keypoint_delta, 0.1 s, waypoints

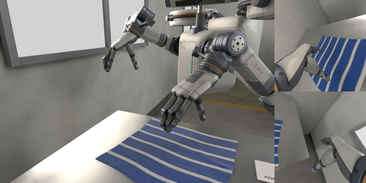R -63 128 744, 0 100 0, -95 0 -32, 96, tips 15 -12 123, 21 106 124, 4 106 125, -13 107 122, -28 104 102. L 121 223 457, 0 100 0, 95 0 32, 96, tips 15 12 123, 21 -106 124, 4 -106 125, -13 -107 122, -28 -104 102. Camera 1220, -1 29 96, 100 2 0

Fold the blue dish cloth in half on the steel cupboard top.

R500501500 L500501500
